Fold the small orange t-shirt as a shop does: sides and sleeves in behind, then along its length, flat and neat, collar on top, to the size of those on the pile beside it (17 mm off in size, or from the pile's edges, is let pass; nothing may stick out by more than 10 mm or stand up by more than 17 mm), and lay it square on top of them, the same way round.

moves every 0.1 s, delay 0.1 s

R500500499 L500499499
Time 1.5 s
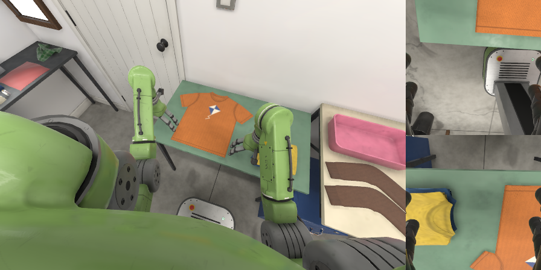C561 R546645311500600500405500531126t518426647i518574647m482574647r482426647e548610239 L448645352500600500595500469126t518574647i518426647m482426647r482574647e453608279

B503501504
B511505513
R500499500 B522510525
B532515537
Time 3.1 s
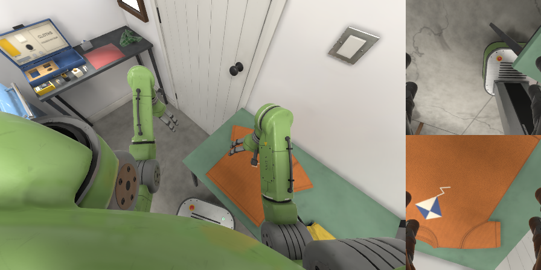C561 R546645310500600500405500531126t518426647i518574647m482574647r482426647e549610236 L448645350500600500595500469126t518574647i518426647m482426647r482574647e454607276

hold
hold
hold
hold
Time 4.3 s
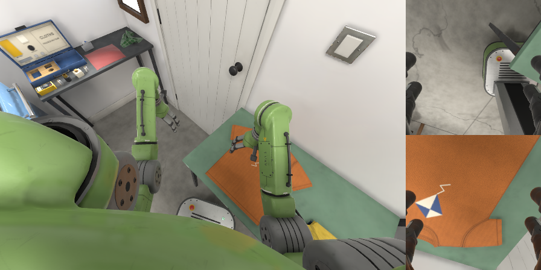C561 R546646316500600499406500533113t518435647i518565647m482565647r482435647e548611244 L452648352500600500594500467113t518564647i518436647m482436647r482564647e454610279

R504504520501504500500t500507500i500489500m500489500r500511500 L520514497500503500500t500493500i500511500m500511500r500489500
R504505521501504500500t500505500i500489500m500489500r500511500 L522515496500503500500t500495500i500511500m500511500r500489500
R504505523501505500500t500505500i500489500m500489500r500511500e501500521 L523516494500504500500t500495500i500511500m500511500r500489500
R505506525501506500500t500506500i500489500m500489500r500511500e501499522 L524517494501504499500t500494500i500511500m500511500r500489500e502505497
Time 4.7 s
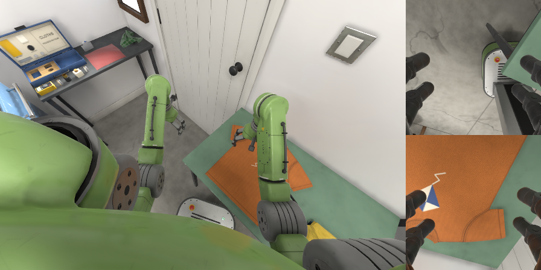C561 R548648326500600499408500540091t518444647i518551647m482551647r482449647e548611254 L462655350499600500592501462091t518556647i518449647m482449647r482551647e456613277

R505508527501506500500t500507500i500489500m500489500r500511500e501500523 L526518493500504499500t500493500i500511500m500511500r500489500
R504509527501506500500t500508500i500489500m500489500r500511500 L526518491500505500500t500492500i500511500m500511500r500489500
R504509527501506500500t500509500i500489500m500489500r500511500 L527518489501505500500t500491500i500512500m500512500r500488500
R505510527501506500500t500509500i500488500m500488500r500512500 L527517487501505499500t500491500i500512500m500512500r500488500
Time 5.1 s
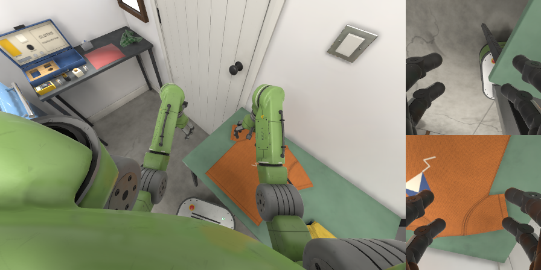C561 R550651338500600499412500548068t518454647i518538647m482538647r482462647e549611265 L473662347499600500590501456068t518546647i518462647m482462647r482538647e457616273

R505512526502506500500t500509500i500494500m500494500r500506500e502501522 L527516484500505499500t500491500i500505500m500505500r500495500
R504513525502507500500t500510500i500494500m500494500r500506500 L526516482500506499500t500490500i500506500m500506500r500494500
R504513524502507500500t500512500 L525514480500506500500t500488500
R504513522501507500500t500503499i500493498m500493498r500507498 L524513478500505500500t500497499i500508498m500508498r500492498
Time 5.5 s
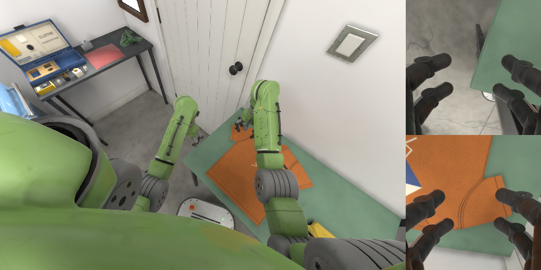C561 R552657350500600499418500557047t518467647i518530647m482530647r482470647e550611275 L484669339499600500586501448046t518533647i518471647m482471647r482529647e457619268

R504514520501507500500t500512497i500480494m500480494r500520494 L523512477500505499500t500488497i500520494m500520494r500480494
R503514519502506500500t500503499i500497499m500497499r500503499 L522512476499506499500t500497500i500502500m500502500r500498500
R503515517502504500500t500511498i500490498m500490498r500510498 L522511476499506499500t500489498i500509498m500509498r500491498
R503516516501504500500t500498502i500510503m500510503r500490503 L522510476500505499500t500502501i500490503m500490503r500511503
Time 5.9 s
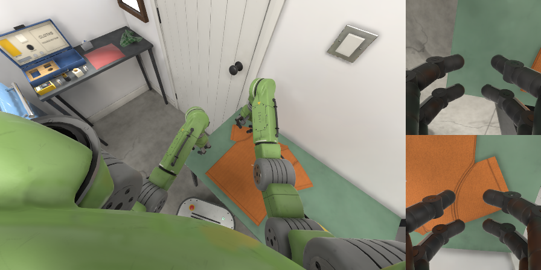C561 R553664358500600499423500564028t518475645i518519644m482519644r482481644e550612282 L494675329500600500581500441028t518525646i518481645m482481645r482519645e455620263

R503516514501504500500t500497501 L521509475500505500500t500503501r500509502
R502516513501503500500 L519508475500505500500
R502517511501503500500t500498500 L517507475500505499500
R502516510 L516506475499504499500i500498500m500498500r500501500
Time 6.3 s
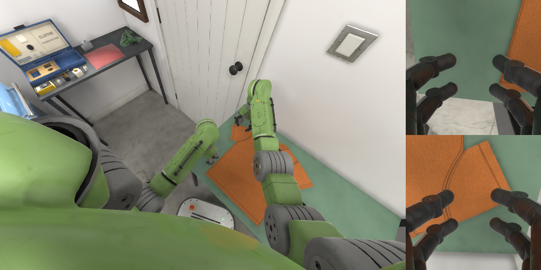C561 R555671365500600499426500568039t518472646i518527647m482527647r482473647e551612288 L503679319499600501576501435038t518528647i518473647m482473647r482528647e453621260

R501515508501502500500 L515504477499504499500
R501514507501503500500 L514504478500504499500
R501513505 L512503479500503500500
R501511504501502500500 L510502481499503500500
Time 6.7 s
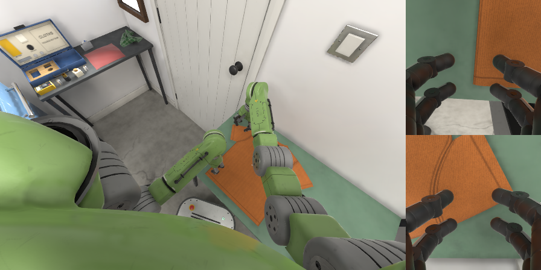C561 R555678368500600499428500570039t518472646i518528647m482528647r482472647e551611292 L509681309499600501572501431039t518528647i518472647m482472647r482528647e451620259

R501510503 L508502483499503499500
R501508502501501500500 L506501486
R501504501 L503500492500501500500
hold
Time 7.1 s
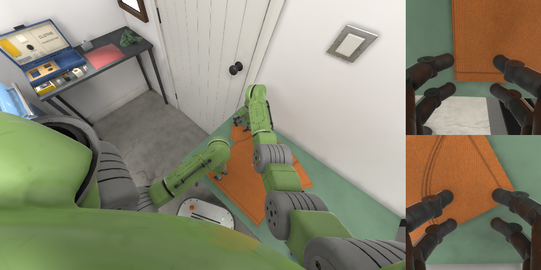C561 R556681370500600500430500571039t518472646i518528647m482528647r482472647e551611293 L512681304500600500570500429039t518528647i518472647m482472647r482528647e449620258

L500500499
hold
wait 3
R499498498
hold
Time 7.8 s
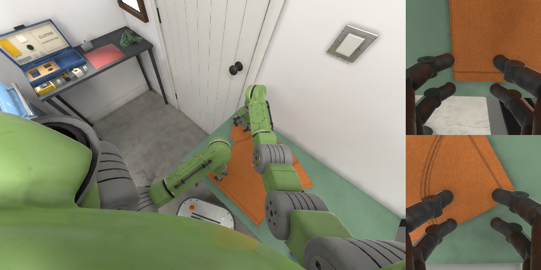C561 R556681370500600500430500571039t518472646i518528647m482528647r482472647e551611293 L512681304500600500570500429039t518528647i518472647m482472647r482528647e449620258

hold
hold
R500502499 L500501499
R500504499 L500504499
R500506499 L500506499
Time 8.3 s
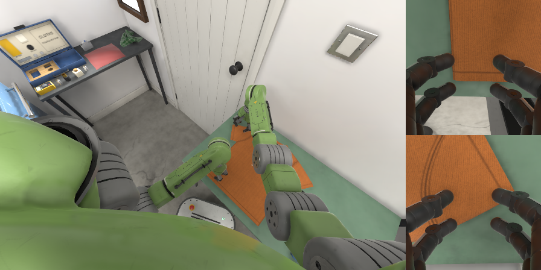C561 R555682370500600500430500571039t518472646i518528647m482528647r482472647e551612293 L512682304500600500570500429039t518528647i518472647m482472647r482528647e449621259

R500507499 L500507499
R500508499 L499508499
R500508499 L499508499
R500507499 L499507499
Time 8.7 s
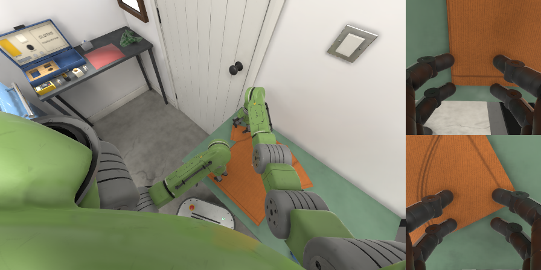C561 R555685370500600500430500571039t518472646i518528647m482528647r482472647e551612293 L512685304500600500570500429039t518528647i518472647m482472647r482528647e449622258

R500505499 L499505499
L500503499
R500500499
hold
